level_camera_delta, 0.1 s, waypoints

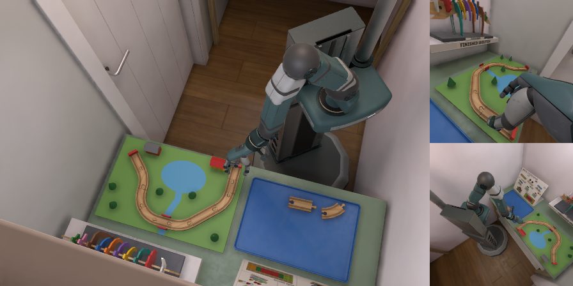R -44 1387 458, -4 87 -48, -99 2 11, 32, tips 15 15 125, 15 79 125, 7 44 74. Base. Camera 2308, -9 92 39, 100 9 0

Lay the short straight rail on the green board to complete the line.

done
